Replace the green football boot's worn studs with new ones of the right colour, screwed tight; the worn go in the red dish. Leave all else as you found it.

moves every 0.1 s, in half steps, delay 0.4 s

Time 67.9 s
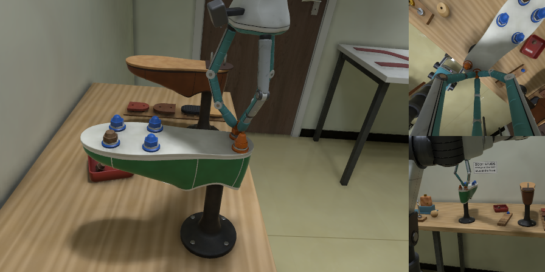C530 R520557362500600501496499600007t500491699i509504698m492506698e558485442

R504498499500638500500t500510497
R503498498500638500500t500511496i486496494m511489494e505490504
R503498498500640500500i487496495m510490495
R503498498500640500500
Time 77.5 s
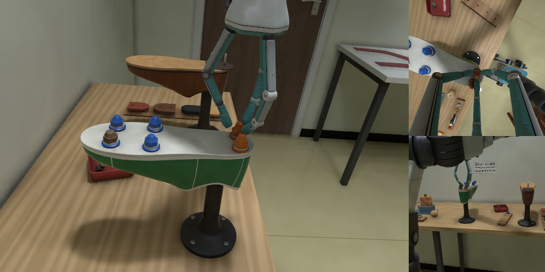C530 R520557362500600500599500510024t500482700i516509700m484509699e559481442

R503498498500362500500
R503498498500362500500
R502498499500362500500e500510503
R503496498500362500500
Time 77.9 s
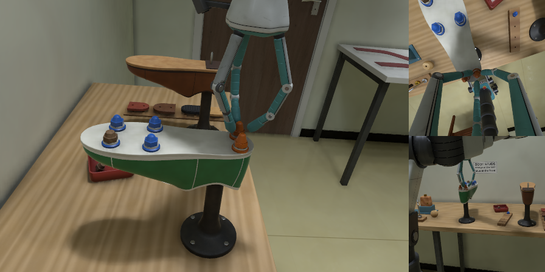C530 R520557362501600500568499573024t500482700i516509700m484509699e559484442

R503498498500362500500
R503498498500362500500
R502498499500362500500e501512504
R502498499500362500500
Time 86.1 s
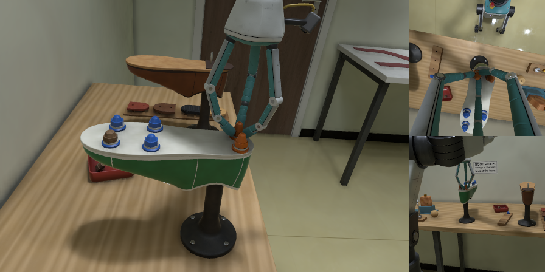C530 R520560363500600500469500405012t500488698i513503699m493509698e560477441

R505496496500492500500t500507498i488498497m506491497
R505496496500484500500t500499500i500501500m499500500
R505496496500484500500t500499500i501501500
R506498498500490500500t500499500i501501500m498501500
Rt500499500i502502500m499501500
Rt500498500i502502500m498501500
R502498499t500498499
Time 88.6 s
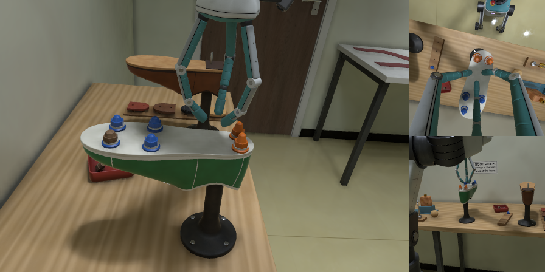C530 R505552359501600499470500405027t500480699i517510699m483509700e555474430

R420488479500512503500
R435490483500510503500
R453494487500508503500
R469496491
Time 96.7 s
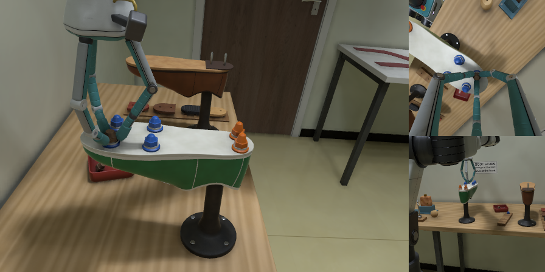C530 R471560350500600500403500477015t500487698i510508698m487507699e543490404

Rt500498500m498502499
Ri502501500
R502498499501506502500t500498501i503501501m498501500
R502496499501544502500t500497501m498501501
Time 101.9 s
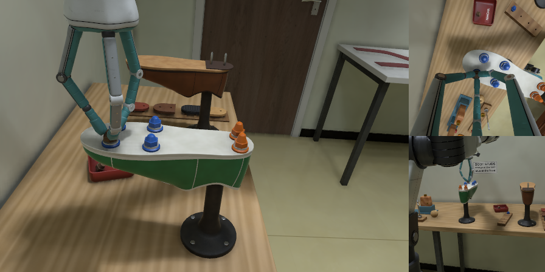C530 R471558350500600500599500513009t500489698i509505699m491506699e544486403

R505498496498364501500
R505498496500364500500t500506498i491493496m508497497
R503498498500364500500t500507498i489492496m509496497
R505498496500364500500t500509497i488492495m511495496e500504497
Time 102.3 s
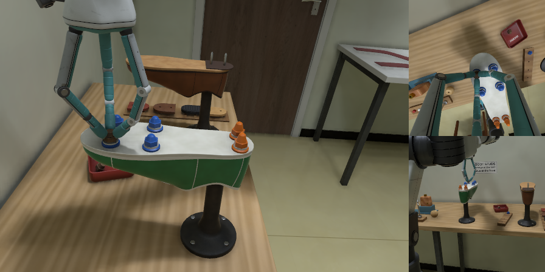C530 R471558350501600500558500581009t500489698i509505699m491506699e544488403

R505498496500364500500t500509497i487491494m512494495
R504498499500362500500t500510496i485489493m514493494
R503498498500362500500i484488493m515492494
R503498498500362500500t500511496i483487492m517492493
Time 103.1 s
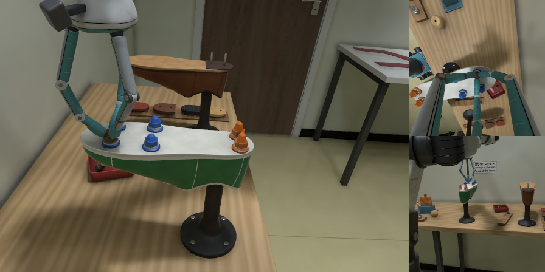C530 R471558350500600500421500562008t500490698i508506699m490506699e543488403

R503498498500446500500t500499500i501500500m499500500
R503498498500478500500t500498500i501501500m499501500
Rt500498500i502501500m498501500
Rt500498500i502501500m498501500
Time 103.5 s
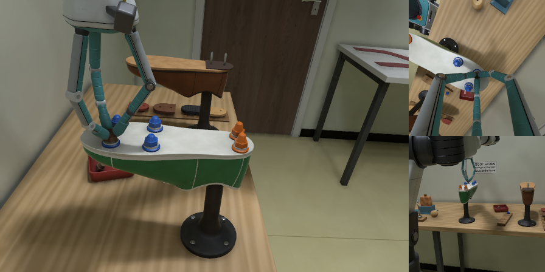C530 R471558350500600500402500481008t500490698i509506699m490506699e543489404

Rt500497500i503501500m497502500
Ri503501500m497502500
R502498499500508500500t500497501i504502500
R502498499500544500500t500497501
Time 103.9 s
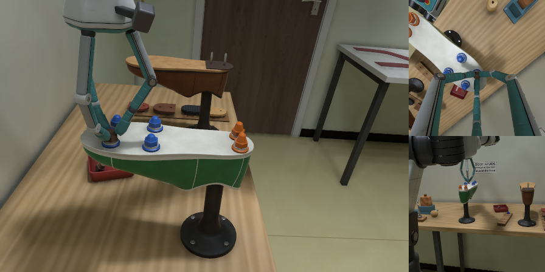C530 R471558350500600500404500472014t500487698i511507699m488507699e543489404

R503498498500586500500
R504498499500616500500m499500500
R504498499500628500500t500499500i501500500e499492496
R503498500500630500500
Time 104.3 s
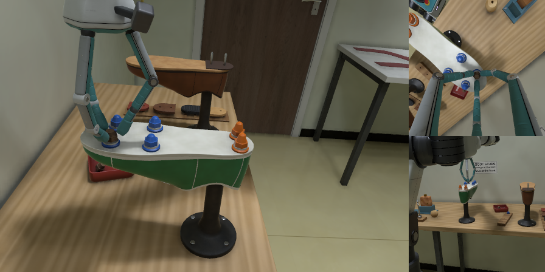C530 R471558350500600500403500474021t500484699i514509699m485509699e543489404

R502498499500630500500
R503496498500630500500
R503496498500630500500
R504496499500630500500
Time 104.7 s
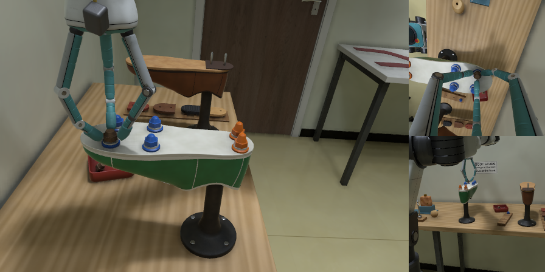C530 R471558350500600500408500539024t500482699i516510699m484509699e543489404

R504498499500630500500
R503498500500632500500
R502498499500632500500
R503498498500630500500
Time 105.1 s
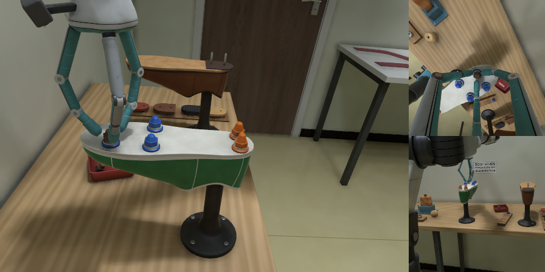C530 R471558350501600500471501596024t500482699i516509699m484509699e544488404

R503498498500630500500
R503498498500630500500
R503496498500630500500
R503496498500630500500
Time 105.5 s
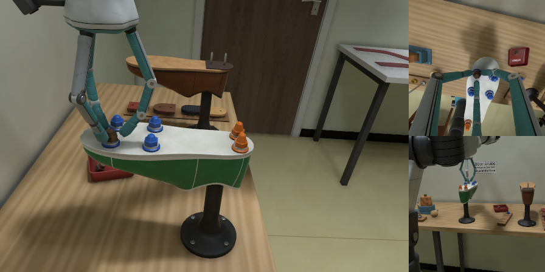C530 R471558350500600499547500588024t500482699i516509699m484509699e544487404

R504498499500630500500
R504498499500632500500
R504498499500632500500
R503496498500630500500e500492493
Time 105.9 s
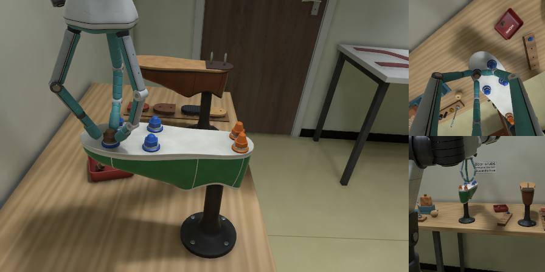C530 R471558350500600499592500539024t500482699i516509699m484509699e544487404

R503498498500630500500
R503496498500630500500
R503498498500630500500
R502498499500630500500
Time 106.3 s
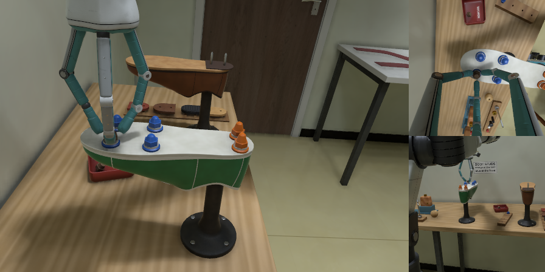C530 R471558350500600499589500454024t500482699i516509699m484509699e544486404

R502498499500630500500t500502500i498499500m502499500
R503496498500632500500t500507500i494496500m504498500
R503496498500624500500t500505500i492495500
R504498499500588500500t500504500i496498500m504498500
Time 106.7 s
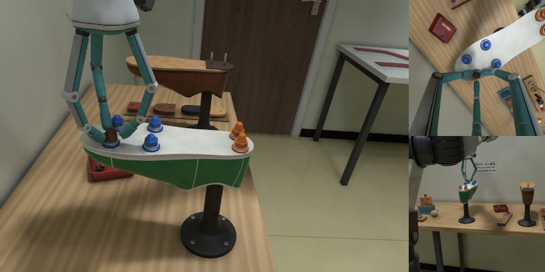C530 R471558350499600500532500405024t500482699i516509699m484509699e544484404

R504498499t500499500i497498500m504498500
R504498499500514500500i500501500m504498500
R503498498500496500500t500502499i496498498m504498498
R502498499500454500500t500507498i491495496m508495496
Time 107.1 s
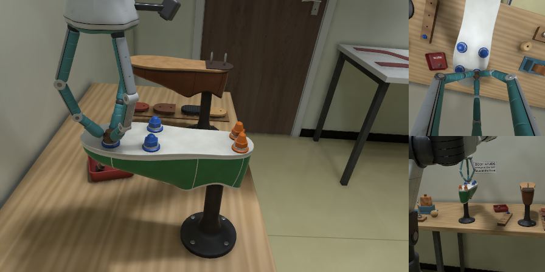C530 R471558350500600501461500408013t500487699i511506700m488507699e544484403

R503498498500408500500
R504498499500376500500
R503498500500364500500i493495498m508497498
R502498499500362500500i494495498m508498498
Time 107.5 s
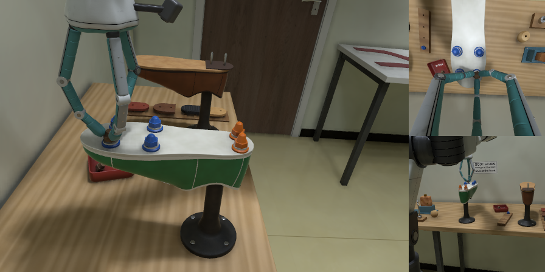C530 R471558350500600500462500408010t500488699i509505699m490506699e544484403

R502498499500360500500e500504497
R503498498501360502500
R503498498501360502500
R503498498500360500500i494494497
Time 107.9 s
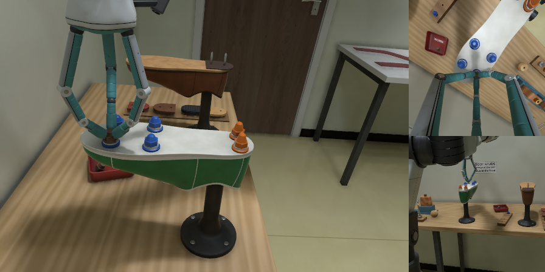C530 R472558350500600500537500407009t500489699i508505699m490505699e544485404

R503498498500360500500
R502498496500360500500m508499497
R502498496500360500500
R503498498500360500500
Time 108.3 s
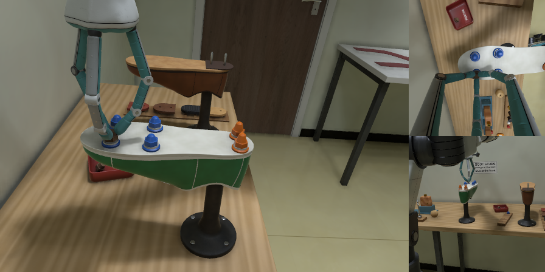C530 R472558350500600500593500464009t500488699i509505699m490505699e544485404

R503498498500360500500
R503498498500360500500i492495497m505497498
R503498498500360500500
R505498496500360500500
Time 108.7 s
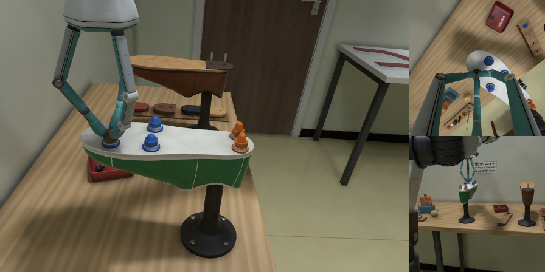C530 R471558350501600500589500545009t500489699i510505699m491506698e544487403

R505498496500360500500
R505498496500360500500
R505498496500360500500
R506498498500360500500
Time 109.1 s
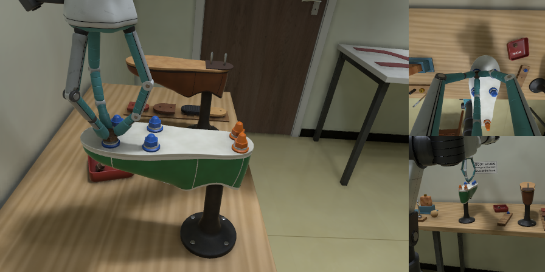C530 R471558350501600500526500596009t500489699i509505699m491506698e544488403

R506498498500362500500
R504498499500362500500e499504498
R504498499500360500500
R504498499500360500500
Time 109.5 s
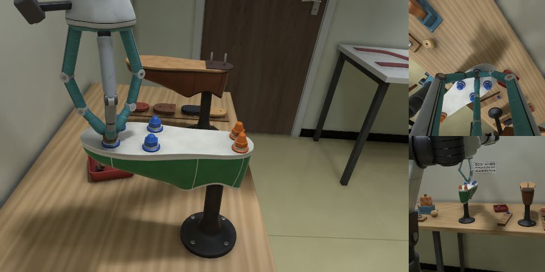C530 R471558350500600500455500589009t500489698i509506699m490506698e543488403

R504498499500366500500t500503499i495495498m505498499
R504498499500402500500t500501500i498498500m502499500
R504498499500444500500t500499500i501500500m500501500
Rt500498500i501501500m499501500
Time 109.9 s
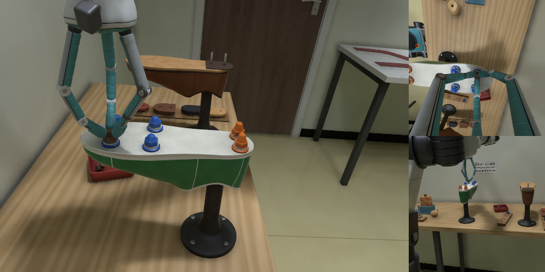C530 R471558350500600500404500527009t500489698i509506699m490506698e543489403

Rt500498500i502501500
Rt500497500i502501500m498501500
Rt500497500i503501500m497502500
hold
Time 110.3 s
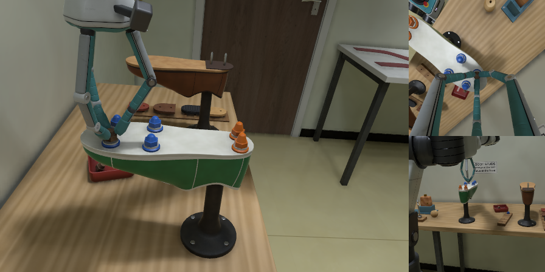C530 R472558350500600500404500473012t500488699i510507699m489507699e543489404

R502498499500506500500t500497500i503501500
R502498499500546500500t500497501i503501500m499500500
R502498496500590500500m499500500
R503498498500626500500
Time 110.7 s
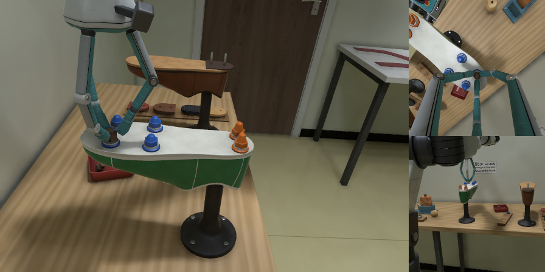C530 R472558350500600500404500473018t500485699i512508699m486508699e543489404

R503498498500638500500
R502498499500640500500e501492494
R502498499500640500500
R503496498500640500500
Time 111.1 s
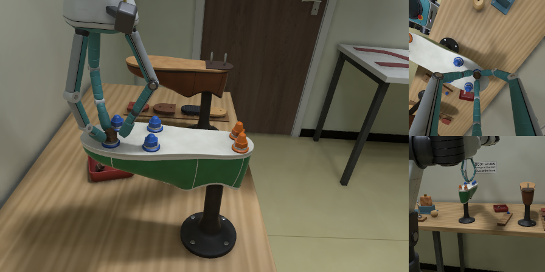C530 R471558350500600500401500515023t500482700i516509699m485509699e543489404

R504496499500640500500
R503496500500640500500
R503496500500640500500
R503498498500640500500
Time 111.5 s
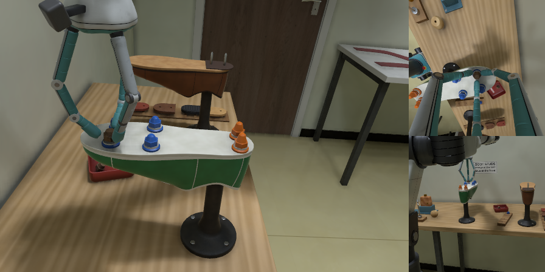C530 R471558350501600500445501583023t500482700i516509699m485509699e544488403

R503498498500640500500
R503498498500642500500
R503496498500642500500
R503496498500640500500
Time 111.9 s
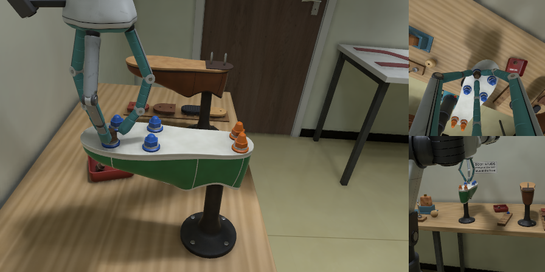C530 R471558350500600499514501599023t500482700i516509699m485509699e544487404

R503498498500640500500
R504498499500640500500
R504498499500640500500
R504498499500640500500
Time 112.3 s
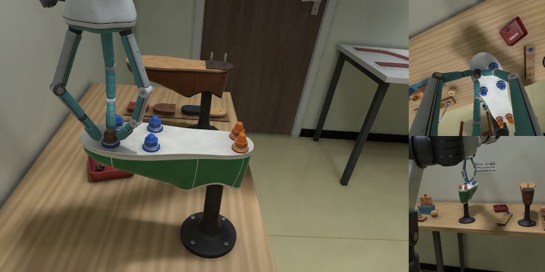C530 R471558350500600499583500555023t500482700i516509699m485509699e544487404

R503498498500640500500
R503498498500640500500
R503496498500640500500
R503496498500642500500
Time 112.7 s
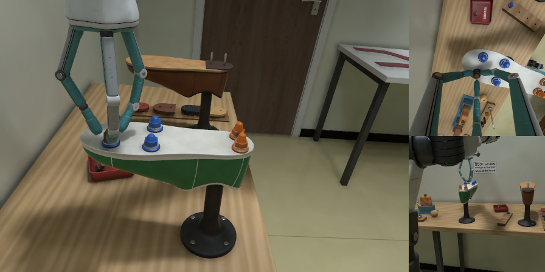C530 R471558350500600499597500475023t500482700i516509699m485509699e544486404

R503496498500642500500t500503500i498499500m502499500e500490490
R503498498500640500500t500505500i496498500m504498500
R502496499500632500500t500505500
R504498499500594500500t500505500i496498500m503498500
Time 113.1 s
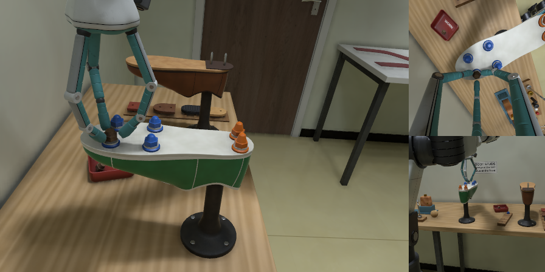C530 R471558350499600500547500412023t500482700i516509699m485509699e544486404

R502498499500550500500t500505500i497498500m503498500
R503498498t500499500i497498501m503498501
R503498498500494500500t500504499i496498499m503498499
R505500496500454500500t500508497i491495497m508495497
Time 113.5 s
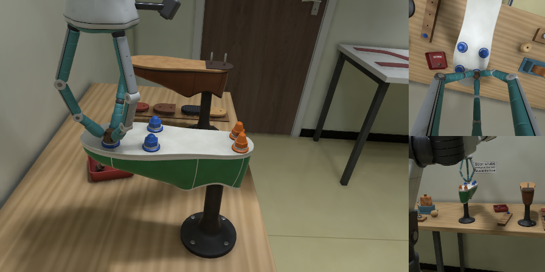C530 R471558350500600501468500405015t500487700i512507699m488507699e544484403

R503500498500408500500i492496496
R503498498500376500500t500509497i492495497m509496497
R503498498500364500500i494495498
R503498498500362500500
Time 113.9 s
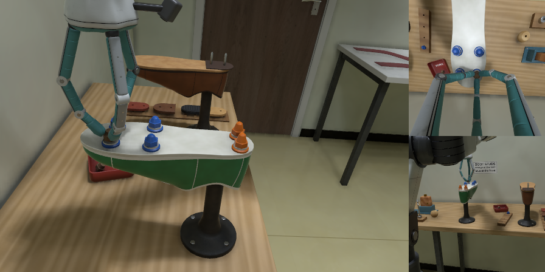C530 R471558350500600501458500409011t500488700i510506700m489506700e544483403

R503498498500360500500m509498497
R503498498500360500500
R503498498500360500500i495494497
R503500498500360500500
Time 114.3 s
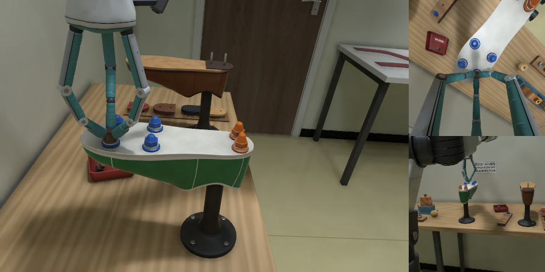C530 R471558350500600500536500407009t500489699i509506699m490504699e544485404

R503500498501360502500
R503498498501360502500
R503498498501360502500
R503498498500360500500
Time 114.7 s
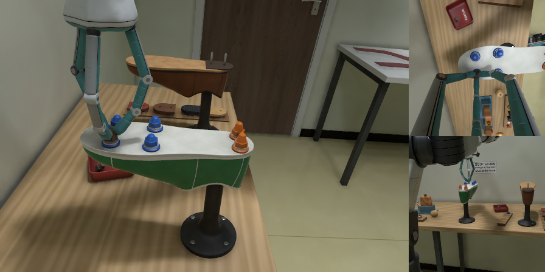C530 R471558350500600499593500464009t500489699i509506699m490505699e544486404

R503498498500360500500
R503498498500360500500t500507498i493493497e498502494
R503498498500360500500
R503498498500360500500
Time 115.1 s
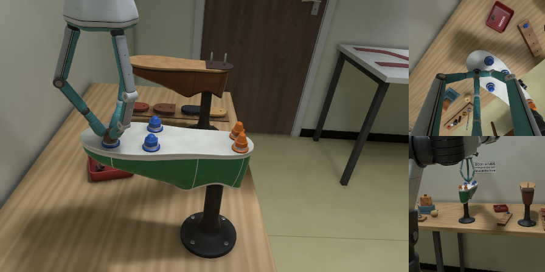C530 R471558350500600500593500536009t500489699i510506699m491505699e544487404

R503498498500360500500
R503498498500360500500
R503498498500362500500
R503498498500362500500
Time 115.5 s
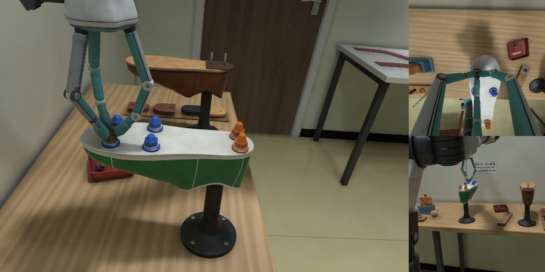C530 R471558350501600500536500593009t500489699i510506699m491506699e544487403

R503498498500360500500
R503498498500360500500
R503498498500360500500
R503498498500360500500
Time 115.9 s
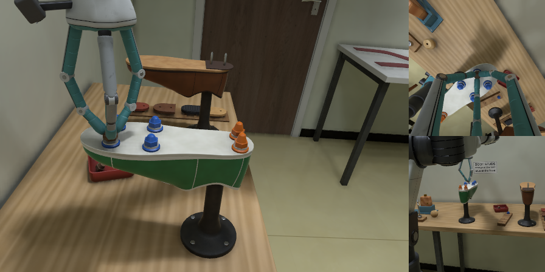C530 R471557350501600500456500590009t500490699i510506699m491506699e544488403

R503498498500368500500t500505499i495495498m506496498
R503498498500402500500t500502499i498498499m502499499
R503498498500444500500t500499500i501500500m500501500
R503498498500478500500i502501500m500501500
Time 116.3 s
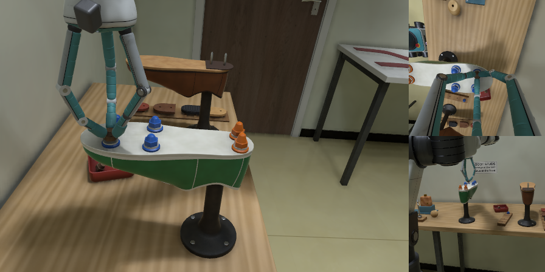C530 R471557350500600500402500517009t500490699i509506699m490506699e543489403

Rt500498500i503501500m499502500
Rt500498500i503501500m499502500
Rt500494500i505502500m496503500
hold
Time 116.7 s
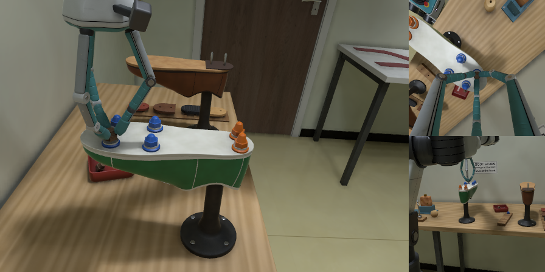C530 R471557350500600500404500473012t500488699i510507699m488506699e543489403

hold
R502498499500546500500t500497500i502501500m498501500
R502498499500590500500t500497500i502502500m498501500
R503498498500626500500m498501500
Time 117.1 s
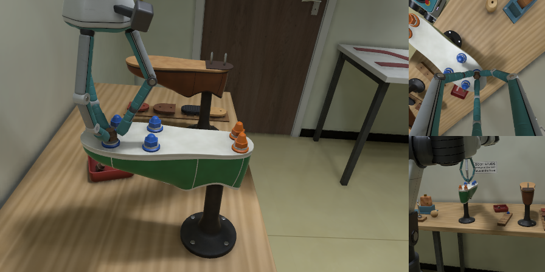C530 R471558350500600500404500473022t500483699i515508699m485509699e543489403

R504498499500634500500e502494499
R504498499501636502500
R503498500501636502500
R503500498500636500500
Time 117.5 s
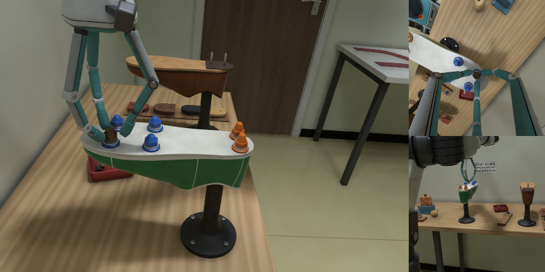C530 R471558350501600500401501514028t500479700i517510699m483510699e543489403

R503500498500636500500
R503500498500636500500
R504498499500636500500
R503498498500636500500
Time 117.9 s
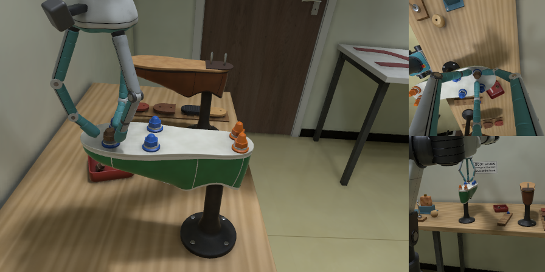C530 R471558350501600500442500581029t500479700i518511699m482510699e543488403

R503498500500636500500
R502500499501636502500
R502500499501636502500
R503500498501638502500
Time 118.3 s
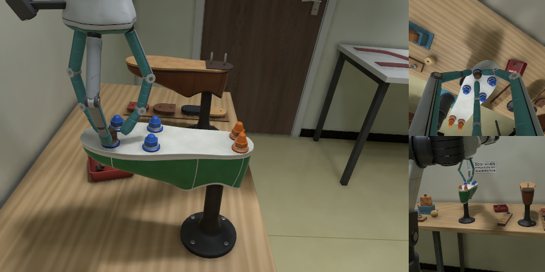C530 R472558350501600500519500598029t500479700i518511699m482510699e544488403

R504498499500638500500
R504498499500636500500e500494497
R504498499500636500500
R503498498500636500500
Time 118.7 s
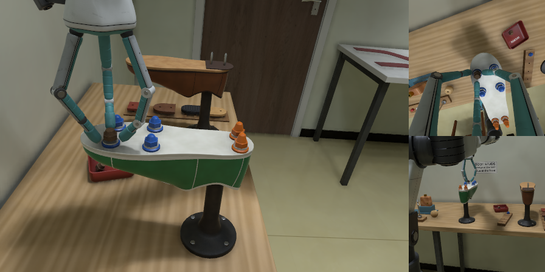C530 R471558350500600500578500562029t500479700i518511699m482510699e544488403

R503500498500636500500
R503500498500636500500
R503500498500636500500
R503498498500636500500
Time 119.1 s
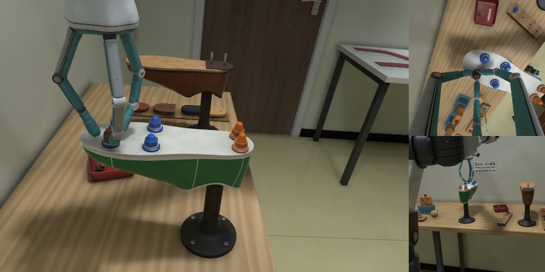C530 R471559350500600500597500476029t500479700i518511699m482510699e544486404

R503498498500636500500t500503500i499499500m502499500
R502498499500638500500t500508500i494496500m507496500
R503498498500630500500t500511500i491494500m510494500
R503498498500592500500t500502500i499499500m502499500
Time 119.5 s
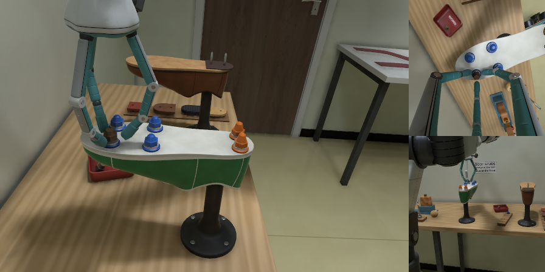C530 R471559350500600500549500413029t500479700i518511699m482510699e544486404

R503498498500548500500t500505497i495497497m506496496
Rt500511495i487494494m513491493
R504498499500496500500t500513495i486492494m514490493
R504494499500454500500t500509497i491495497m509493496
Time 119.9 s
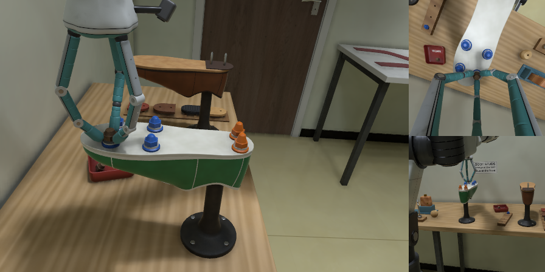C530 R471559350500600500476500403016t500485700i513507700m488508700e544485403

R504494499500410500500
R503494498501376502500i491494497m511493496e498502497
R503494498501366502500t500509497i491493496
R503494498501364502500
